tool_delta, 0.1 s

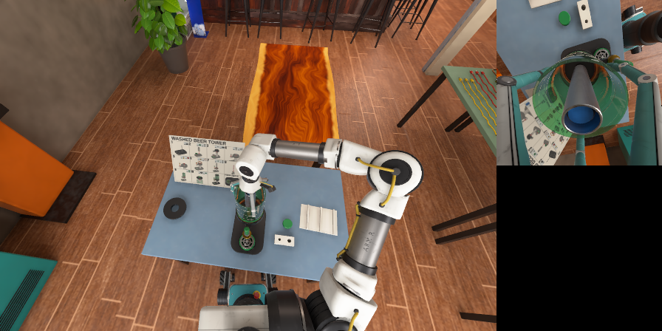R 4 808 336, -1 100 0, -81 -1 -59, 118, tips 0 -65 198, 62 27 198, -53 35 199. Base. Camera 1115, 0 85 53, 100 0 0

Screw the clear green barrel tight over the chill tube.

R501500519501500509485t500541497i442475492m549468492 B500500500
